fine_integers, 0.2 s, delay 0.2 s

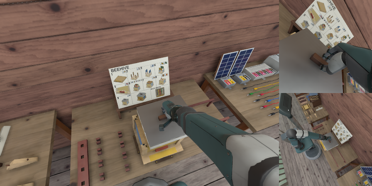R 208 473 289, 14 -2 -99, 14 99 0, 14, tips 14 31 124, 25 59 125, 4 62 125. Base. Head 70 53. Camera -34 244 873, 21 57 -80, 94 -35 0
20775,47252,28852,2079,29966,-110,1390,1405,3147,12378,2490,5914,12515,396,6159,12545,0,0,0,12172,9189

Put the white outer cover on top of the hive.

16766,47292,27510,2269,30447,904,0,1846,6214,11008,2016,3920,11627,448,4987,12005,-17,0,1,12163,9189
